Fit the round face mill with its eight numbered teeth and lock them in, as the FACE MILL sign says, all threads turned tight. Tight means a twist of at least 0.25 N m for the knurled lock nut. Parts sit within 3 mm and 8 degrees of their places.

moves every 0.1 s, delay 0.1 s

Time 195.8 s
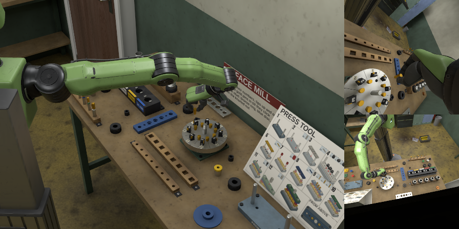C538 R527763593498593536400495508002t515534624i516557626m506545563r489543556e498687546

R500504500e500504501
R500512500e500512501
R500520500e500519501
R500526500e500523500
R500528500e500523500
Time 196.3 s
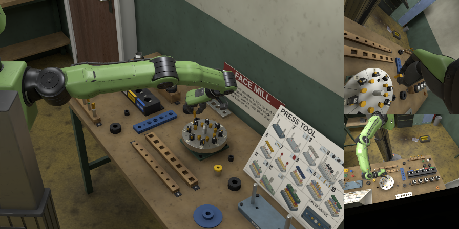C538 R527768593499593536400495508002t515534624i516557626m506545563r489543556e498691546

R500526500e500523500
R500524500e500523501
R500523501e500522501
R500519501e500522501
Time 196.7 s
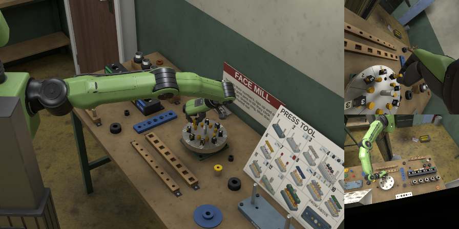C538 R527779593499593536400496509002t515534624i516557626m506545563r489543556e498701546

R501511501e500516502
hold
hold
hold
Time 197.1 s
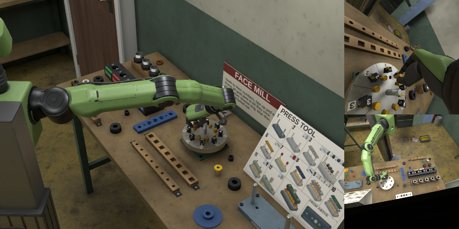C538 R527785593498593536400495508002t515534624i516557626m506545563r489543556e498708546

hold
hold
R499509499500503500500
R498516498500505500500
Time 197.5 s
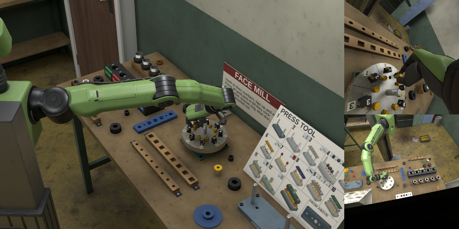C538 R527785594499593536400495509002t515534624i516557626m506545563r489543556e498708546

R498514498501505500500
R499508499501503499500
R499504500500502499500
R499504500500502499500
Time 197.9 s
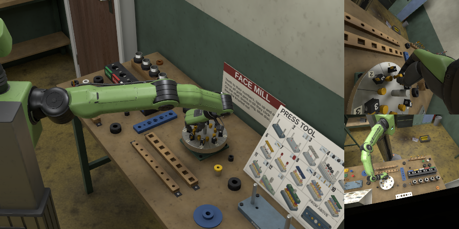C538 R527790593501593536401496515002t515534624i516557626m506545563r489543556e498710543

R500504500
R500503500500501500500
hold
hold
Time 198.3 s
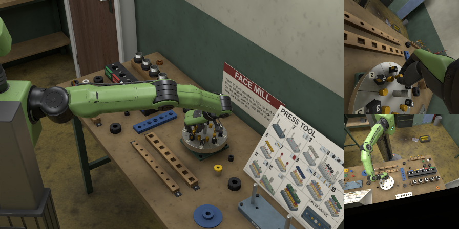C538 R526791593503593536401496517002t515534624i516557626m506545563r489543556e499709543

R500504500500501500500t504519493i504481492
R500507499500502499500t505528488i506472486
R500508499t505529487i504470484
R501508499500502499500i502469484r500501500
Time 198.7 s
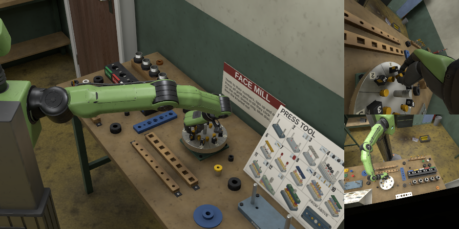C538 R526792593504593536402497518001t513535623i518557626m506545563r489543556e499710542

R502505500t508529487i505470484
R502505500
hold
hold
R501503501t508521492i504477490
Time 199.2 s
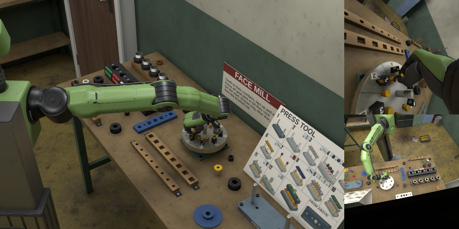C538 R526793593505593536402498520000t512536623i517557626m506545563r489543556e499710542

R500502501499499501500t503507498i501492497
R500501502t500499500i501501500
R500502501500499500500t500498500i501502500
Rt500497500i500503500
